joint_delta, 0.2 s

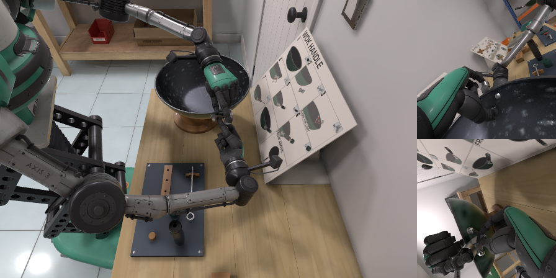R joints 38 30 -34 48 132 -82 41, 518 -142 113, -23 86 46, 46 51 -72, 0, tips 13 38 124, 23 54 125, 6 45 63, -10 42 56, -22 42 51. L joints 70 18 -79 71 123 -37 -64, 515 -145 148, 4 -48 -87, -7 87 -49, 40, tips 16 -13 125, 15 -90 126, 6 -45 63, -10 -43 56, -22 -42 51. Torso joints 304. Base. Camera 341 -603 646, 17 60 -78, 96 -29 -1

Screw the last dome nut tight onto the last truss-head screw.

R501497499494500497497500t500500500i500501500m500499500r500500500l501499500 L490498508494506499484485t501487499i500515500m500501500r500500500l501501500 B500500500
